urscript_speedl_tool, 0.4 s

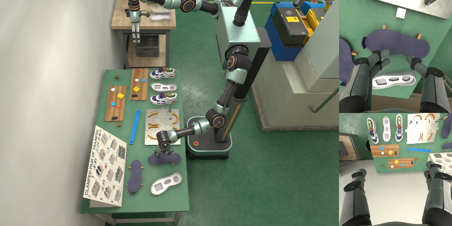R -170 844 1100, 0 100 0, 2 0 -100, 126, tips 0 -75 146, 12 74 147, -12 74 147. L -12 1370 565, 0 100 0, 98 0 18, 35, tips 0 33 146, 12 -20 147, -12 -20 147. Base. Camera 2323, 2 84 54, 100 -2 0

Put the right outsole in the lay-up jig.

speedl(in_tool([-0.001, 0.000, 0.000, 0.00, 0.00, 0.00]), a=5) # right
rq_move(0) # right
set_thumb([0.000, 0.000, 0.000]) # right
set_index([0.000, 0.000, 0.000]) # right
set_middle([0.000, 0.000, 0.000]) # right
speedl(in_tool([-0.001, 0.000, -0.004, 0.00, 0.00, 0.00]), a=5) # left
rq_move(238) # left
set_thumb([0.000, -0.039, -0.014]) # left
set_index([0.000, 0.037, -0.011]) # left
set_middle([0.000, 0.037, -0.011]) # left
set_base([0.000, 0.000, 0.000])
